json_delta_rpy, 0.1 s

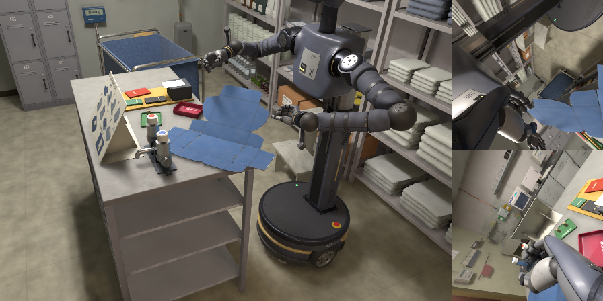R 498 -222 1145, 46 89 2, 86 -44 -26, 28, tips 15 26 124, 21 68 126, 4 69 125, -13 69 122, -27 71 109. L 345 118 999, 49 -86 -14, 84 43 32, 28, tips 15 -26 124, 21 -68 126, 4 -69 125, -13 -69 122, -27 -71 109. Base. Camera 1153 1306 1748, -36 -75 -55, -91 42 2

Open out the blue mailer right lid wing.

{"right": {"position": {"x": 1.5, "y": -13.6, "z": -7.8}, "rotation": {"roll": 1.9, "pitch": 2.1, "yaw": -2.9}}, "left": {"position": {"x": -1.2, "y": -3.2, "z": -6.3}, "rotation": {"roll": -1.0, "pitch": -3.8, "yaw": -1.0}}}
